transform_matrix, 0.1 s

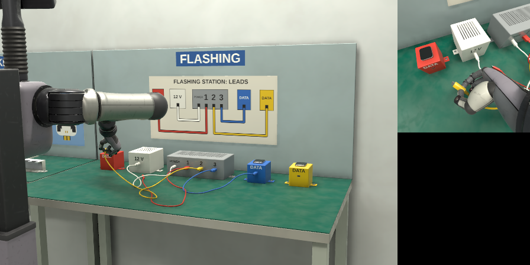R 526 28 96, 12 72 -68, 56 -62 -55, 0, tips 15 30 90, 16 45 92, 6 37 54, -8 32 50. Base. Camera -1033 -1001 452, 92 37 -15, 37 -93 -2
matrix: 0.817 0.564 0.120 0.526 0.321 -0.617 0.719 0.028 0.480 -0.549 -0.685 0.096; gripper: 0.000; thumb: 0.015 0.030 0.090; index: 0.016 0.045 0.092; middle: 0.006 0.037 0.054; ring: -0.008 0.032 0.050
base: 0.000 0.000 0.000

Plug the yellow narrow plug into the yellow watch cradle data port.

matrix: 0.816 0.565 0.120 0.526 0.322 -0.617 0.718 0.029 0.480 -0.547 -0.685 0.096; thumb: 0.018 0.053 0.074; index: 0.021 0.024 0.072
base: 0.000 -0.005 0.000
